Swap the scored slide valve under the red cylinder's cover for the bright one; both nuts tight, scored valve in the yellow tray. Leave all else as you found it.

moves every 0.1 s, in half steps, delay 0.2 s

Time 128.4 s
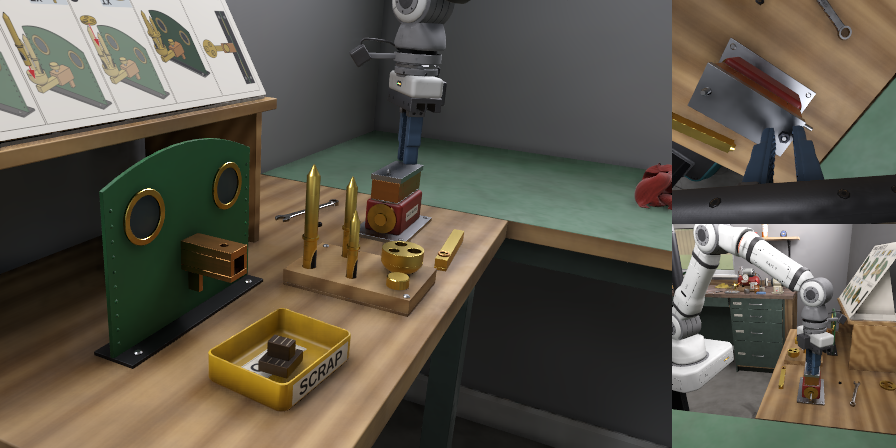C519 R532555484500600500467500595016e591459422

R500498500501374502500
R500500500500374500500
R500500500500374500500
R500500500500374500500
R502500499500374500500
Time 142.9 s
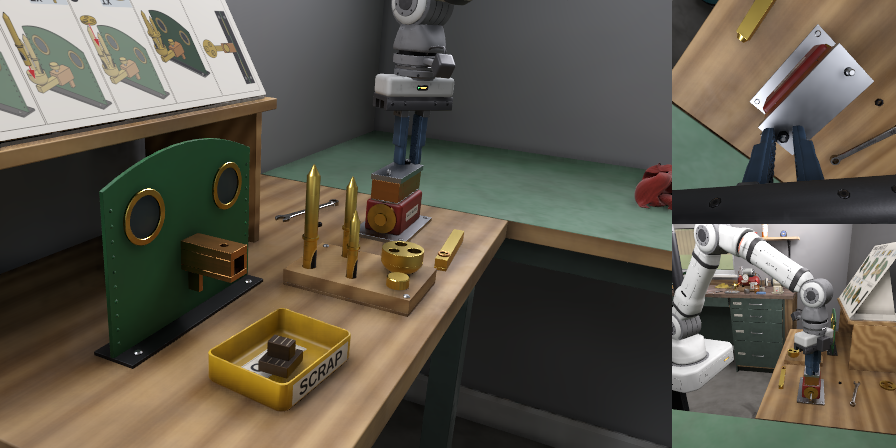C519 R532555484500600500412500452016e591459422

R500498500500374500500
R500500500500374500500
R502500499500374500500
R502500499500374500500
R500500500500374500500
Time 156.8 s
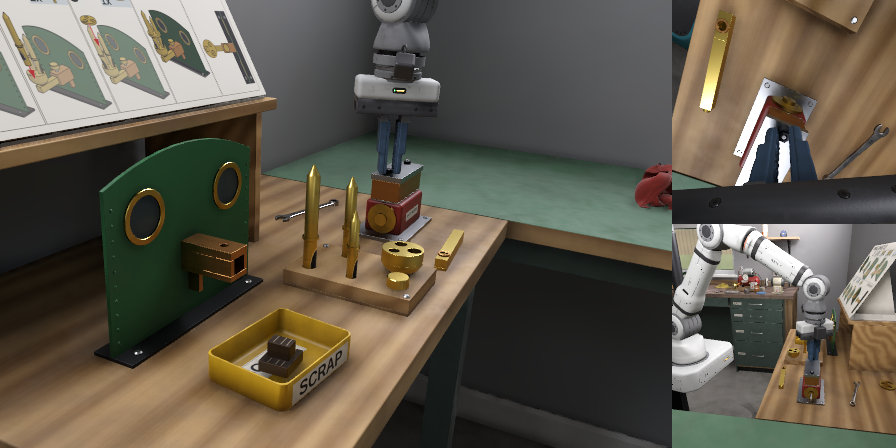C519 R523555465500600500400500503009e590456413

R498502501500624500500
R498502501500622500500
R498502501500622500500
R498502501500622500500
R498502501500622500500
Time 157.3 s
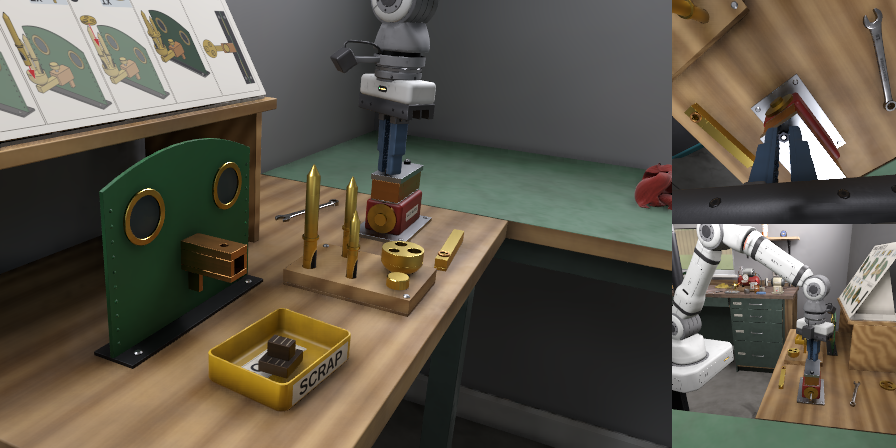C519 R523555465500600500454500589009e590456413

R498502501500614500500
R498502501500576500500
hold
R499502502500506500500
hold
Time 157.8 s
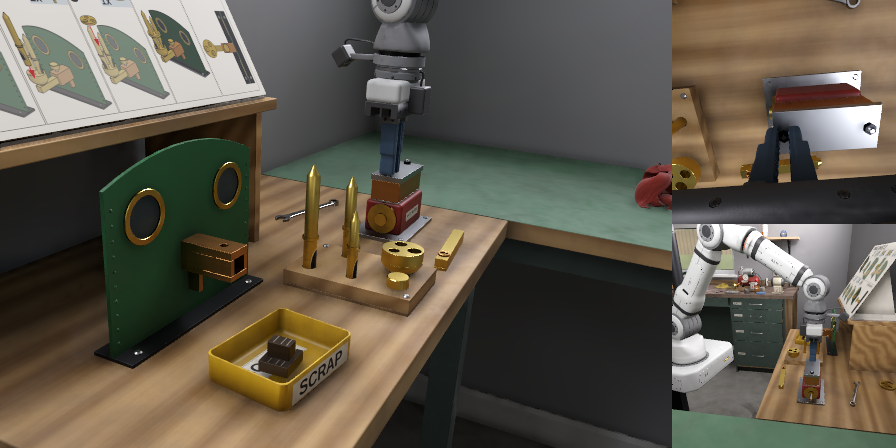C519 R523555465500600500545500589009e590456413

hold
R499502502500500500510
R499502502502500499507
hold
R498502501501498502500
R499498498501472502500
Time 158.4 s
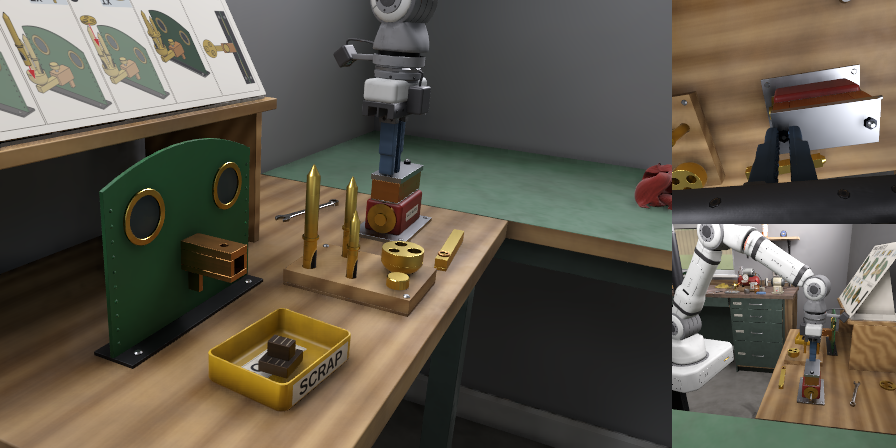C519 R523555465500600500548500588013e589456413

R500498500500426500500
R500498500500390500500
R500500500500376500500
R502500499500376500500
R502500499500374500500
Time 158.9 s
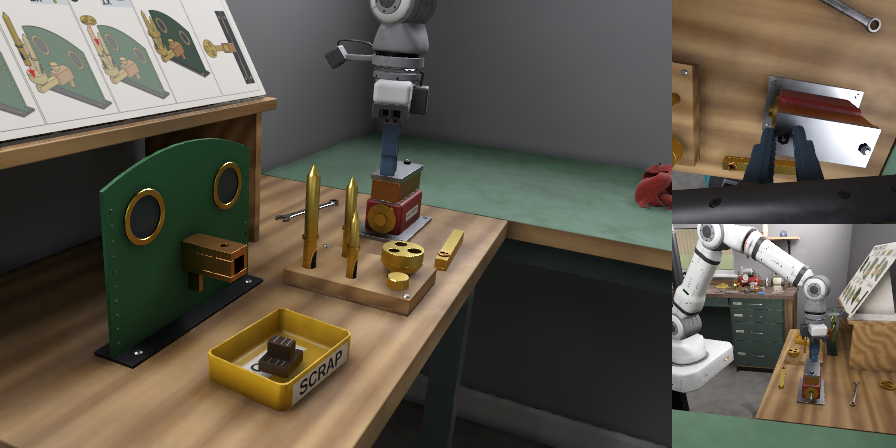C519 R523555465500600500507500600016e589456413

R500500500500374500500
R500498500498374501500
R499498498500374500500
R500500500500374500500
R500500500500374500500
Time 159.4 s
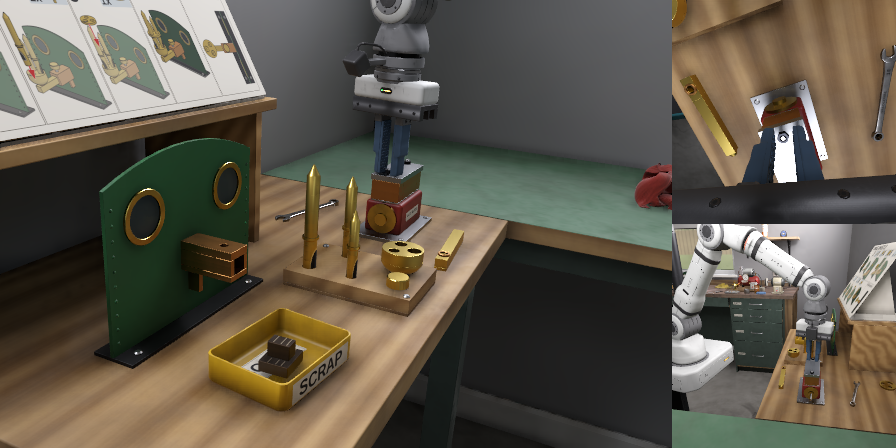C519 R523555465500600500415500553016e589456413

R500500500500374500500
R500500500500374500500
R502498499500374500500
R500498500500374500500
R500498500500374500500
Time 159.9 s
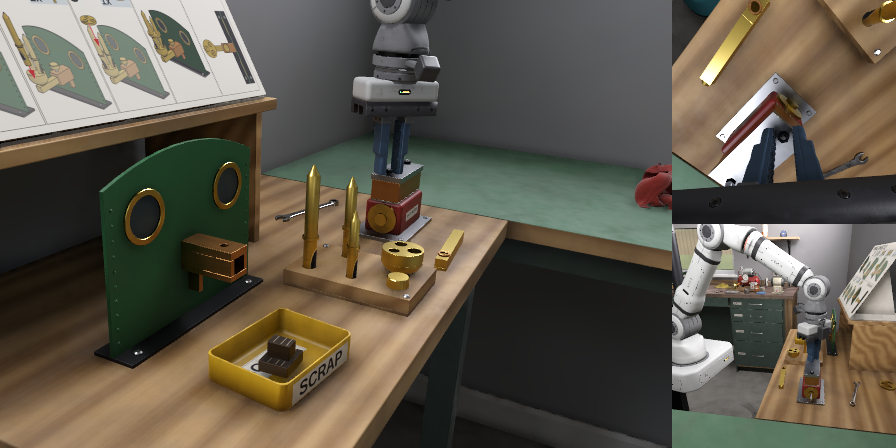C519 R523555465500600500414500449016e589456413

R500500500500374500500
R500500500500374500500
R500500500500376500500
R500498500500374500500
R500500500500374500500
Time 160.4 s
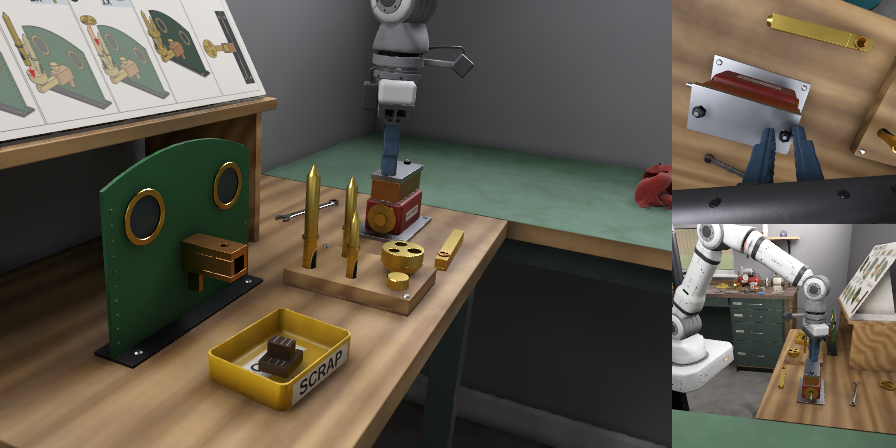C519 R523555465500600500506500400016e589456413

R502500499500374500500
R502500499500374500500
R500498500500374500500
R500498500500400500500
R500500500500448500500
